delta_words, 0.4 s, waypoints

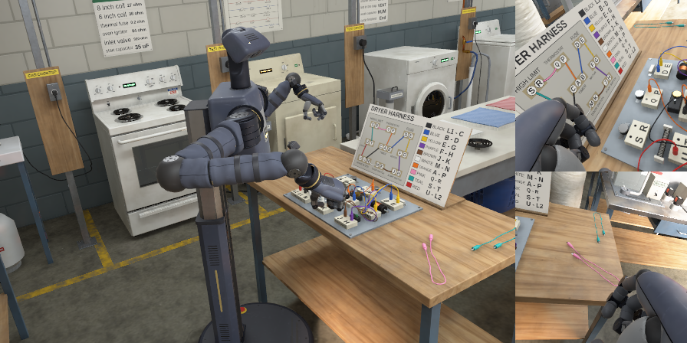R 152 593 1134, -3 94 34, 99 -1 10, 13, tips 17 27 106, 17 67 108, 6 44 74, -10 40 66, -22 39 60. L 213 593 1996, -8 94 -34, -97 0 25, 14, tips 17 -27 106, 17 -67 108, 7 -44 74, -10 -40 67, -21 -39 59. Base. Camera 865, -3 38 92, 100 8 0

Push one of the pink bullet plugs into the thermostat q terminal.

R right 0 tipaway 0 open 1t499500500i500500500m500500500l500500499 L right 0 tipaway 0 open 1t499500500i500500500m500500500r500500500l500500500 B501500637
